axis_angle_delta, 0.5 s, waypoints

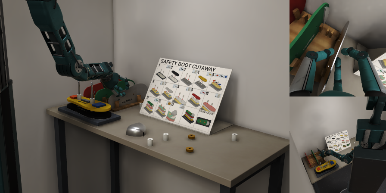R 376 531 155, 58 53 -61, 67 -74 -1, 22, tips 0 -20 153, 17 10 152, -16 9 152. Base. Camera 358 -1400 662, 6 96 -27, 100 -7 0

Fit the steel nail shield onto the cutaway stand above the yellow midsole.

position: 0.2 0.1 -0.5; rotation: -0.16 -0.99 0.02 0.5; gripper: 2.0; thumb: 0.0 0.3 0.0; index: -0.2 -0.1 0.0; middle: 0.1 -0.1 0.1
base: 0.0 0.0 0.0
